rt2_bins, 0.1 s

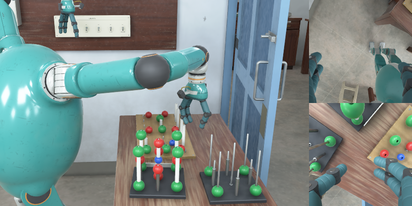R 399 -425 160, 0 -1 -100, -8 100 -1, 46, tips 0 -32 146, 12 31 146, -12 31 147. L 295 327 388, 0 0 -100, 0 -100 0, 126, tips 0 75 145, 12 -74 147, -12 -74 147. Base. Camera -439 -1275 657, 58 74 -34, 79 -61 1

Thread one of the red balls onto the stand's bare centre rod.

0 131 141 116 127 128 119 162 128 128 128 128 128 128 128 128 128 128 128 128 128 128 128 0 128 128 128 128 128 128 128 128 128 128 128 128
